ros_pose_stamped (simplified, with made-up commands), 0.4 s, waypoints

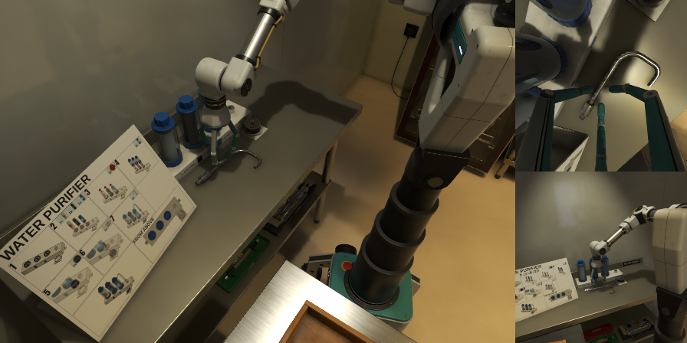R 572 -81 49, 2 4 -100, -92 39 0, 36, tips 0 -25 200, 21 12 199, -21 12 199. Base. Camera 270 683 884, 15 -65 -74, -97 -23 0
pose: {position: {x: 0.5718, y: -0.0815, z: 0.0493}, orientation: {x: -0.553, y: 0.833, z: 0.012, w: 0.020}}
gripper: {position: 0.0360}
thumb: {thumb_x: 0.0000, thumb_y: -0.0246, thumb_z: 0.1997}
index: {index_x: 0.0213, index_y: 0.0120, index_z: 0.1995}
middle: {middle_x: -0.0208, middle_y: 0.0122, middle_z: 0.1994}
base: {forward: 0.0000, left: 0.0000, turn_left: 0.000}

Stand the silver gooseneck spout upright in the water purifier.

pose: {position: {x: 0.5716, y: -0.0818, z: 0.0410}, orientation: {x: -0.549, y: 0.835, z: 0.012, w: 0.020}}
thumb: {thumb_x: 0.0000, thumb_y: -0.0252, thumb_z: 0.1997}
index: {index_x: 0.0216, index_y: 0.0125, index_z: 0.1996}
middle: {middle_x: -0.0213, middle_y: 0.0128, middle_z: 0.1994}
base: {forward: 0.0000, left: -0.0001, turn_left: 0.000}
